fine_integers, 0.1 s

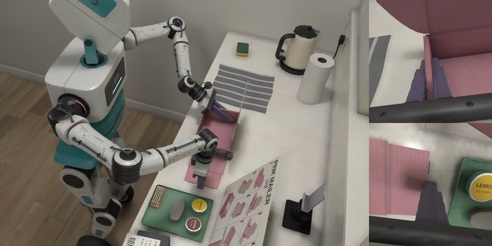R 528 -189 12, -1 -4 -100, -8 -100 4, 0. L 597 191 28, 84 -6 -54, -7 -100 0, 9. Base. Camera 587 -985 1179, -12 68 -72, 98 21 4
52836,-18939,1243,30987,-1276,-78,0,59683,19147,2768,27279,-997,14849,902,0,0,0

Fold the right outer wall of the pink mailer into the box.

52898,-18328,939,31123,-1190,-95,187,59718,19192,2370,27270,-982,14886,160,5,17,6
